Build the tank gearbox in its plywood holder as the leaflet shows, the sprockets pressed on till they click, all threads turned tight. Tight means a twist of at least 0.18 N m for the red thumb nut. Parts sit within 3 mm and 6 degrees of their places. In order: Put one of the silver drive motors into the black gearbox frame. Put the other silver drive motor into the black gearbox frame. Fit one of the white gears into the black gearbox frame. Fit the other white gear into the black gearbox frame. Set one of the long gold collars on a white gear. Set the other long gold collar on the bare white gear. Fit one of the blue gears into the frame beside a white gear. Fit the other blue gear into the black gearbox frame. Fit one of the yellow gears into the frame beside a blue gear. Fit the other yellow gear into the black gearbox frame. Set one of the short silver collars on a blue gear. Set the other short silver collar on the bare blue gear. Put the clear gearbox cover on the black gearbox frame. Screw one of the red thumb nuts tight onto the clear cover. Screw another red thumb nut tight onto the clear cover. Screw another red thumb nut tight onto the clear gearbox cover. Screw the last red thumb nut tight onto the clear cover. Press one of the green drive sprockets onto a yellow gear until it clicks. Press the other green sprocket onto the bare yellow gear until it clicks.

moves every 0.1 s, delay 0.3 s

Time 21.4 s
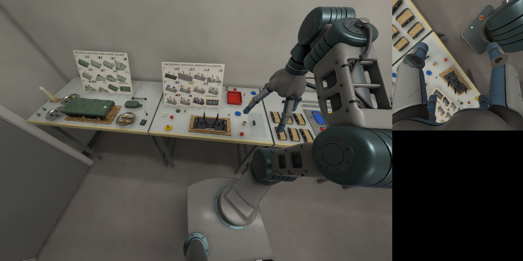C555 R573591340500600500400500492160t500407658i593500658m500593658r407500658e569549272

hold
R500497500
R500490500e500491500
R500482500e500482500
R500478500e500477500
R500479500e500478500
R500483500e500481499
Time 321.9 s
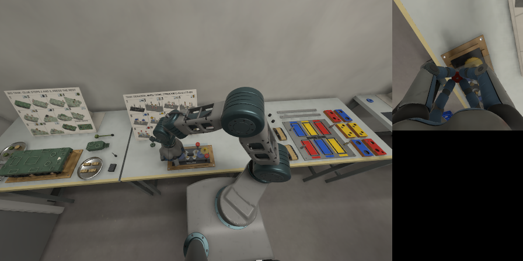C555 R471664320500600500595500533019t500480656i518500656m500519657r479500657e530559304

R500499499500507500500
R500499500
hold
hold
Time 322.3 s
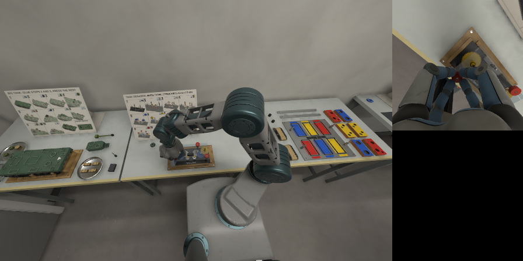C555 R471664320500600500600500509019t500480656i518500656m500519657r479500657e530560304

Rt500506498i491500496m500490495r510500496
Rt500501500i499500500m500501500r499500500
Rt500498500i502500500m500502500r498500500
Rt500496500i504500500m500503500r496500500
hold
Rt500498500r499500500
hold
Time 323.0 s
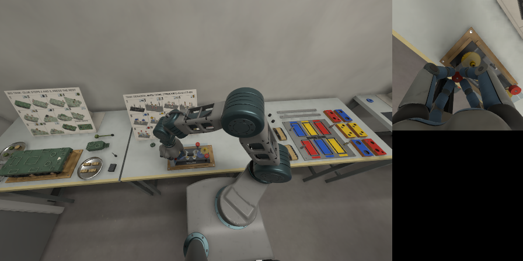C555 R471664320500600500600500508024t500479657i520500657m500521658r477500657e530559304

Ri502500500m500503500
R501495500t500499500i503500500r499500500
R502486500m500503500
R511479502500495500500t500498501
R526476506500487500500
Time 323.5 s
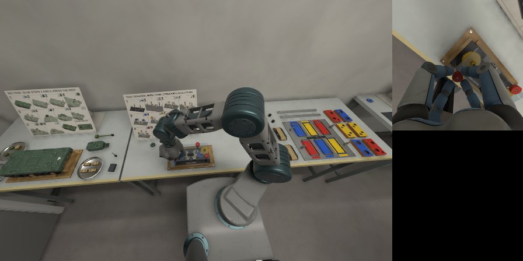C555 R471664320500600500600500508028t500476657i523500657m500523657r475500657e530559304

R541476509500478500500
R550477510500471500500
R553479511500466500500t500501500
R554480511500464499500
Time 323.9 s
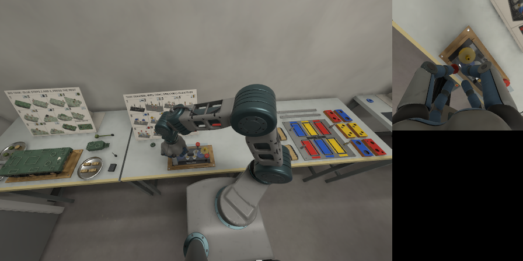C555 R479655322500600500598500520033t500474658i525500657m500526657r474500657e541554302

R554480511500464499500
R554480512500465499500
R554480512500465499500
R554480511500464499500
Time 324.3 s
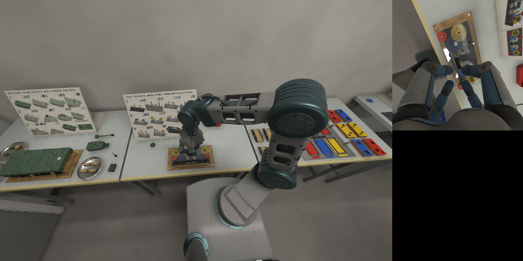C555 R501646327499600500577501564032t500475658i525500657m500526658r474500657e560548295

R554480511500464499500
R554480511500464499500
R554480512500465499500
R553479512500465499500
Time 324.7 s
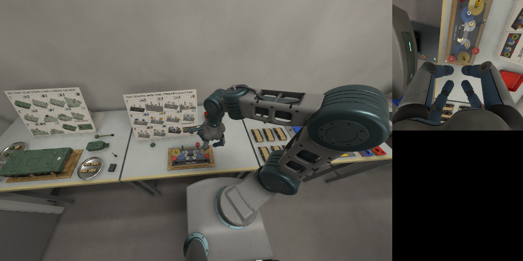C555 R523638331499600500536500593032t500475658i525500657m500526658r474500657e575546285

R553479512500464499500
R554480512500464499500
R554480512500465499500
R554480512500465499500
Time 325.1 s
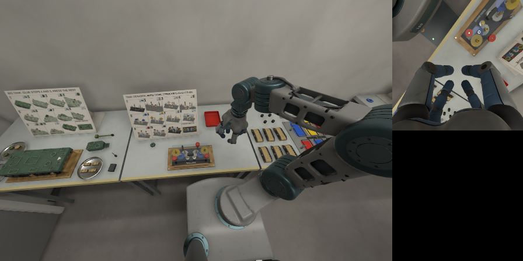C555 R543630336499600500492500600032t500475658i525500657m500526658r474500657e580546277

R554480513501464499500
R554480513501464499500
R554480512500465499500
R554480512500465499500
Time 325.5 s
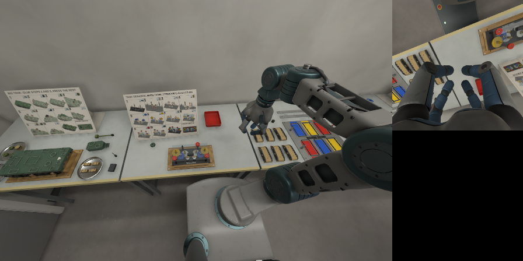C555 R568621341499600499438500579032t500475658i525500657m500526658r474500657e580546271

R550485512500471499500
R543495510501482499500
R530501508501492499500e509502510
R514502504500497499500
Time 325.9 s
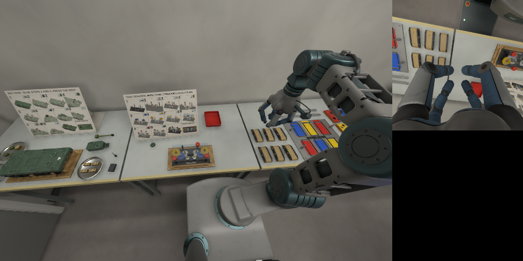C555 R590613346499600499408499539032t500475658i525500657m500526658r474500657e581546276

hold
hold
hold
B499500501
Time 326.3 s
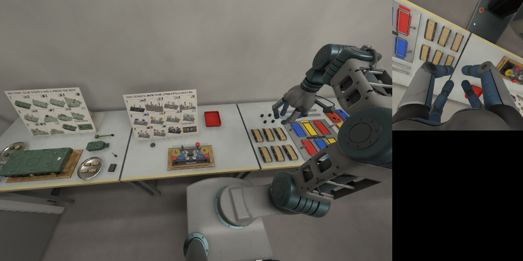C555 R601613348499600499404499528032t500475658i525500657m500526658r474500657e583547279

R500500501 B494500509
B484500525
B473499543
R499499498 B464498557
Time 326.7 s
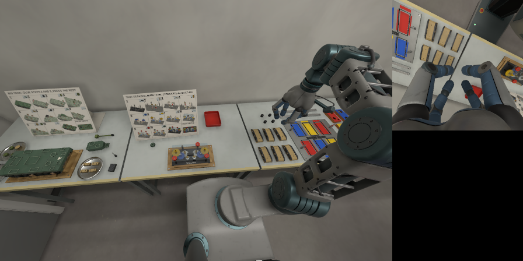C555 R601613348500600500404500528032t500475658i525500657m500526657r474500657e583547278

R499499500 B459498563
B457497564
R500500500 B459498562
B464498554
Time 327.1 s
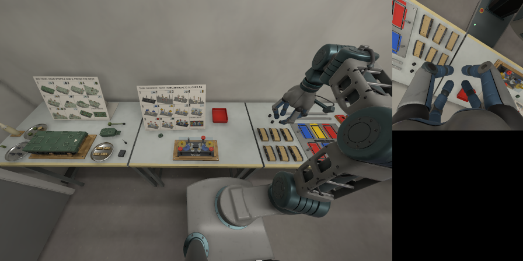C555 R601613348500600499404500528032t500475658i525500657m500526658r474500657e583547279

B473499540
B483499525
R501500501 B495500509
B505500507
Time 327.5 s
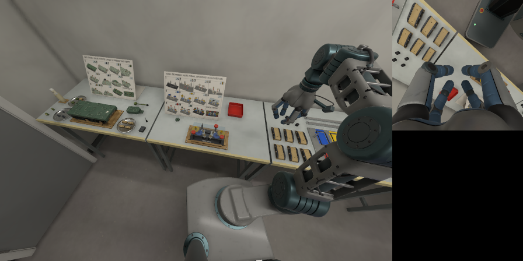C555 R600612349500600500404500528032t500475658i525500657m500526658r474500657e583547279

B512500516
B519500530
B526501541
B532501551
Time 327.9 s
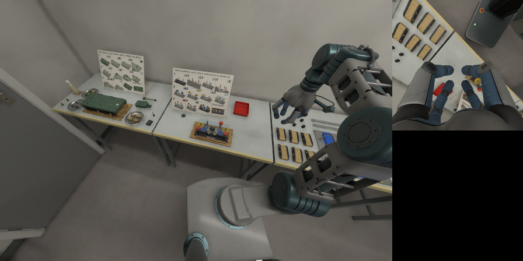C555 R600612349500600500404500528032t500475658i525500657m500526658r474500657e583547280

R499501502 B538502558
B542502565
B546503570
R499500500 B549503575
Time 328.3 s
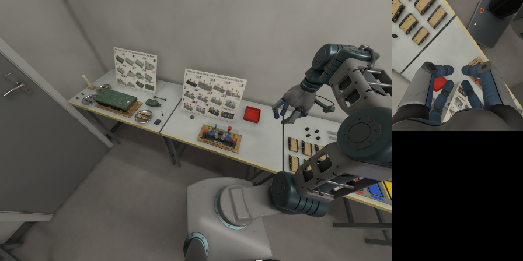C555 R600612349500600500404500528032t500475658i525500657m500526658r474500657e582547282

B551503577
B551504578
B551504578
B549504575
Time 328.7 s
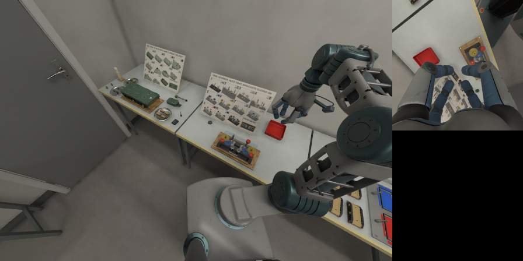C555 R600613349500600500404500528032t500475658i525500657m500526658r474500657e582547283

B547503570
B543503565
B539503558
B534502550
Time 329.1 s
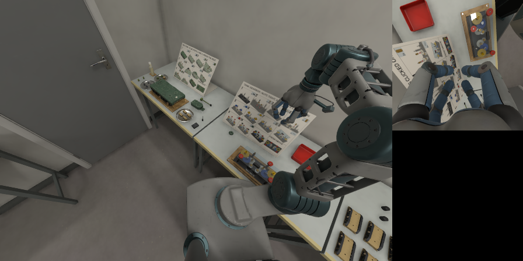C555 R600613349500600499404500528032t500475658i525500657m500526658r474500657e582547282

B528502539
B521501530
R501499498 B513501520
B506501509
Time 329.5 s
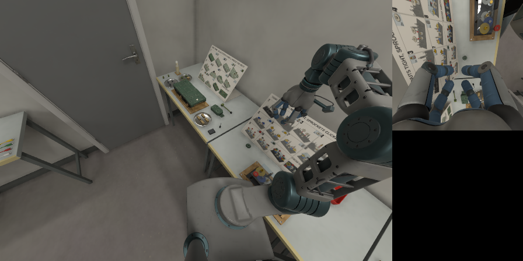C555 R600613349500600499404500528032t500475658i525500657m500526658r474500657e583547280

hold
hold
hold
R509500502 B500500500
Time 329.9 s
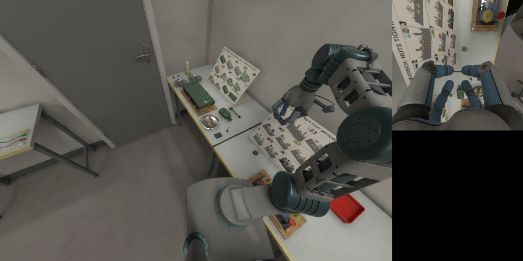C555 R600612348500600499404500528032t500475658i525500657m500526658r474500657e583547279

R520500504
R533500506
R543500508
R552500510
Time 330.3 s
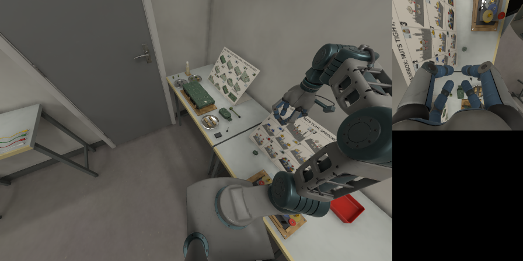C555 R603612349500600500404500528032t500475658i525500657m500526658r474500657e584547280

R556500511
R557500511
R556500511e531519526
R556500511501500499500e535525525
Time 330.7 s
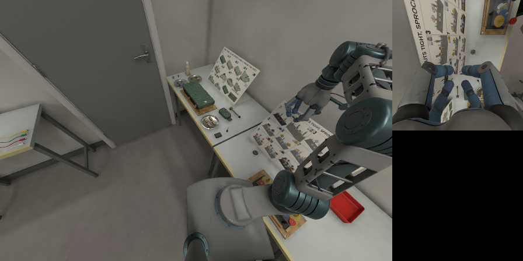C555 R619612352499600499404499528032t500475658i525500657m500526658r474500657e589549287

R556501511e531524529
R555505512e528523534
R552512512e529526533
R541528508
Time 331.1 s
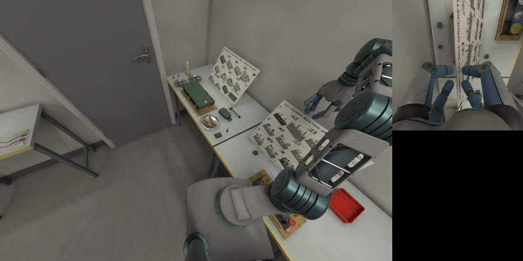C555 R642612357499600499404500528032t500475658i525500657m500526658r474500657e602557298

R526544504e512511509
R511553502e503501502
R503557502e501500498
R500558501e502504498
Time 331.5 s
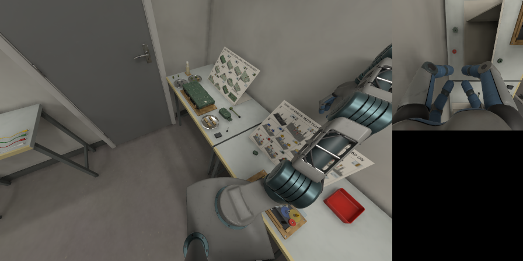C555 R664621361499600500404499528032t500475658i525500657m500526657r474500657e614568312

R499558500
R499558500
R499557500
R500550500
